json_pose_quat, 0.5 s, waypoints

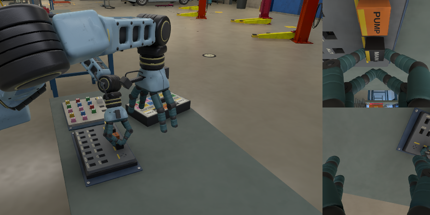R 332 -397 274, 0 0 -100, 0 100 0, 112, tips 19 -66 131, 19 66 131, -19 66 131, -19 -66 131. L 374 -173 50, -14 -42 -90, 95 -31 0, 21, tips 18 16 130, 19 -21 130, -19 -4 126, -19 5 126. Base. Camera -56 -840 599, 61 64 -46, 73 -68 2
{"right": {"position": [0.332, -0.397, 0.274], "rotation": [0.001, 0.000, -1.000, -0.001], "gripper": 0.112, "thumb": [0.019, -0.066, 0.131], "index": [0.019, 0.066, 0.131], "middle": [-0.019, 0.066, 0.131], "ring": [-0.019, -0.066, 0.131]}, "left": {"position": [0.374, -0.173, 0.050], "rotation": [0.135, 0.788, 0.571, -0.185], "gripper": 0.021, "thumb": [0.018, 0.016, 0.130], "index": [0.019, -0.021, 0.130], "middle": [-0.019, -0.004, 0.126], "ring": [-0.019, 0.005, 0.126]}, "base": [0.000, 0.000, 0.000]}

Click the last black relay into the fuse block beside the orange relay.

{"right": {"position": [0.332, -0.397, 0.273], "rotation": [0.001, 0.000, -1.000, 0.000]}, "left": {"rotation": [0.138, 0.789, 0.570, -0.184], "gripper": 0.038, "thumb": [0.018, 0.026, 0.130], "index": [0.019, -0.030, 0.131], "middle": [-0.019, -0.020, 0.129], "ring": [-0.019, 0.020, 0.129]}}
